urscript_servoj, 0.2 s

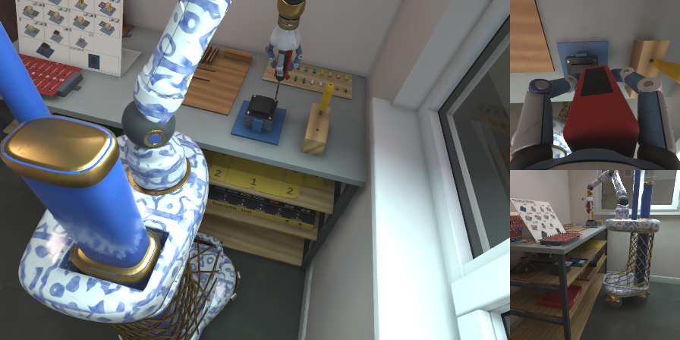R joints 52 25 30 95 -13 58 103, 489 -235 1072, 9 -2 -100, -53 -85 -3, 37, tips 0 -27 145, 30 14 146, -13 13 142. Torso joints 582. Base. Camera -388 -290 1628, 63 6 -78, 22 -97 10
servoj([0.9135, 0.4362, 0.5223, 1.6589, -0.2237, 1.0182, 1.7960])
rq_move(189)
set_thumb([0.000, -0.027, 0.145])
set_index([0.030, 0.014, 0.146])
set_middle([-0.013, 0.013, 0.142])
set_torso([0.582])
set_base([0.000, 0.000, 0.0000])

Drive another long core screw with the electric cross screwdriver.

servoj([0.9103, 0.4405, 0.5190, 1.6640, -0.2273, 1.0073, 1.7987])
rq_move(216)
set_thumb([0.000, -0.002, 0.133])
set_index([-0.002, -0.009, 0.127])
set_middle([0.005, 0.003, 0.131])
